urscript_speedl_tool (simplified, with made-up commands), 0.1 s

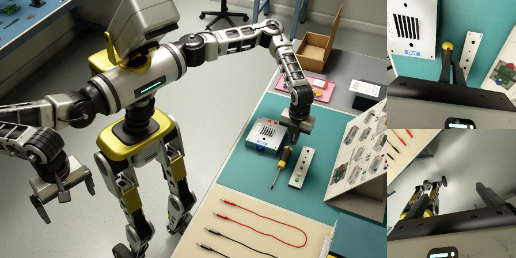R -318 806 553, 0 100 0, -76 0 -65, 110. L 335 1059 987, 1 100 0, 87 -1 -50, 8. Base. Camera 2005, -2 71 70, 100 2 0

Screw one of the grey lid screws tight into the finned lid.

right: speedl(in_tool([0.000, 0.000, 0.000, 0.00, 0.00, 0.00]), a=5)
right: rq_move(0)
left: speedl(in_tool([-0.028, -0.142, 0.051, -0.03, 0.05, -0.59]), a=5)
left: rq_move(255)
set_base([0.000, 0.000, 0.00])
